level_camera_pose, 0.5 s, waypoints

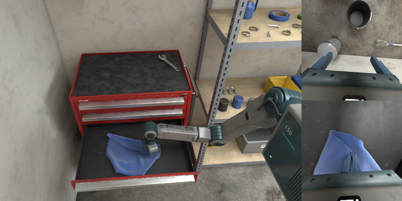R -5 1092 742, 0 100 0, 33 0 -94, 4. L -117 908 89, 0 100 0, 8 0 -100, 110. Camera 1779, 0 68 74, 100 0 0
R499773436500600500533500406004 L471727272500600500508500400110

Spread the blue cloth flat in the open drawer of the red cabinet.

R501765442491598517535519408006
